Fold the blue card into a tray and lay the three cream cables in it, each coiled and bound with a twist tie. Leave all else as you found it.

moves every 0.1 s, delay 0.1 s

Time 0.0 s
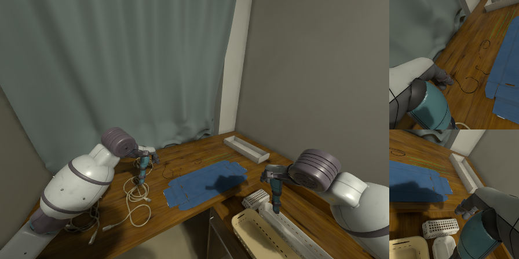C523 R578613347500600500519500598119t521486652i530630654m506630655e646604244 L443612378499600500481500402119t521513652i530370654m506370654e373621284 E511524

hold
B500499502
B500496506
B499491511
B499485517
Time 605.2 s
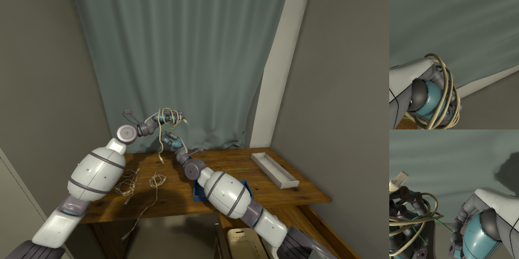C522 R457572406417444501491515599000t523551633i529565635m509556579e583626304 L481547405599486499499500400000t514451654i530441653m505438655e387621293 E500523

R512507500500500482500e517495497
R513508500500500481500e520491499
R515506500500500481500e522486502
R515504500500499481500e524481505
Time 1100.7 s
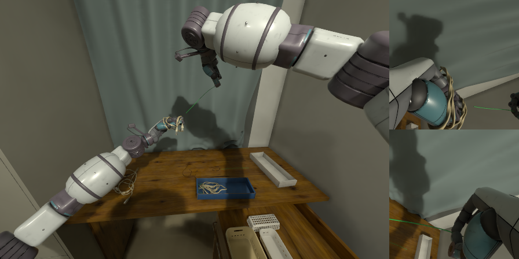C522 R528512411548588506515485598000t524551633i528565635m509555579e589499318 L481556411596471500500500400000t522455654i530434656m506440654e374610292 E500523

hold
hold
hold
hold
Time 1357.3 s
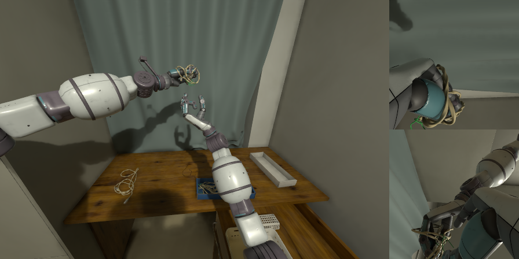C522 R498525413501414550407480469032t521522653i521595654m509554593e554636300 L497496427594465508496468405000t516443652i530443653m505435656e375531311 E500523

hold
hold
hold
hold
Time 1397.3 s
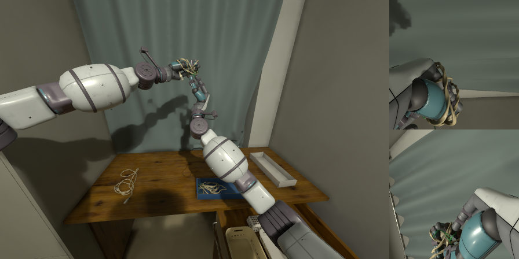C522 R500504421459411521548499588020t521530653i522586654m508554593e571612317 L500488427594466508496468405000t516443652i530443653m505435656e378526312 E500523

R501500500503507498500
R500500500
hold
hold
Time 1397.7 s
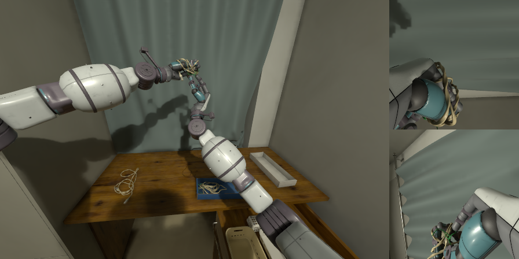C522 R500504421459411521555494583020t521530653i522586654m508554593e569612318 L500488427594466508496468405000t516443652i530443653m505435656e378526312 E500523

hold
hold
hold
L501500500
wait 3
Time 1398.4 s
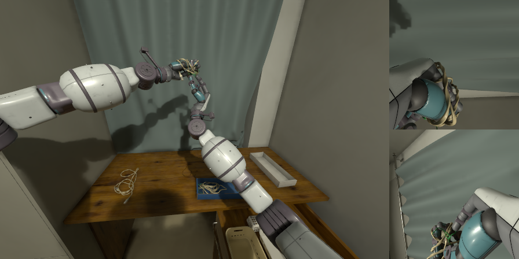C522 R500504421459411521555495584020t521530653i522586654m508554593e569612318 L500488427594466508496468405000t516443652i530443653m505435656e378526312 E500523

hold
R502506498e507502498
R503512495
R504515494
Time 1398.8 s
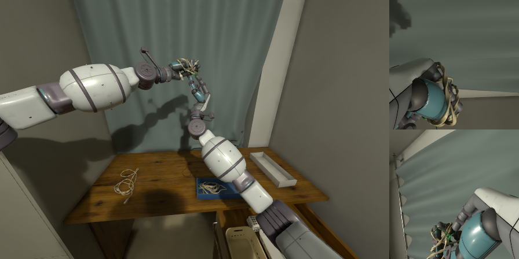C522 R500504421459411521555495584020t521530653i522586654m508554593e570612317 L500488427594466508496468405000t516443652i530443653m505435656e378526312 E500523

R504512494
R503507497
hold
R500500500
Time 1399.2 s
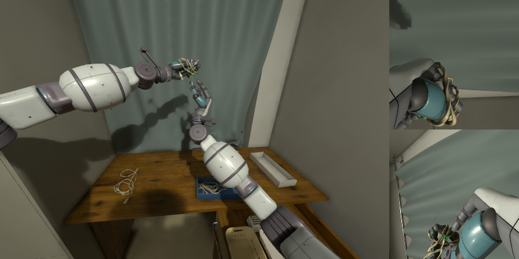C522 R502510419459412521555495584020t521530653i522586654m508554593e572615315 L500488427594466508496468405000t516443652i530443653m505435656e378526312 E500523

hold
hold
R503496501
R505491501 L500500500
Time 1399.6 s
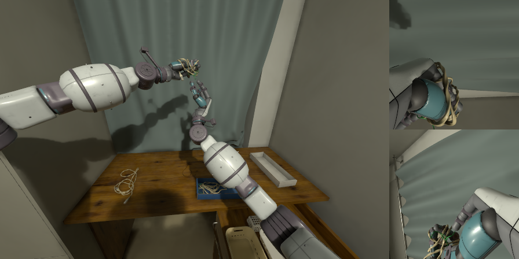C522 R502510419459411521555495584020t521530653i522586654m508554593e572615315 L500488427594466508496468405000t516443652i530443653m505435656e378526312 E500523

R504489502
R500491503
R496492503
R495491503
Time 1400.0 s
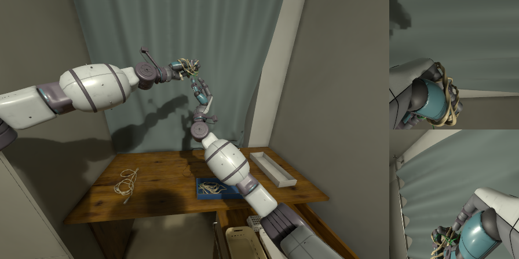C522 R503507419459411521555494584020t521530653i522586654m508554593e572614316 L500488427594466508496468405000t516443652i530443653m505435656e378526312 E500523

R495491503
R496491502
R498495501
hold
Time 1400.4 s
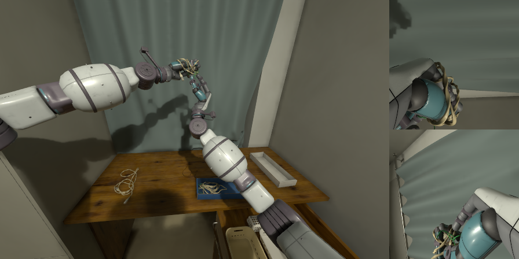C522 R501503421459411521555494584020t521530653i522586654m508554593e570611318 L500488427594466508496468405000t516443652i530443653m505435656e378526312 E500523

hold
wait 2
Rt500502500i500499500
Rt500505500i500496500
R500500501t500505500
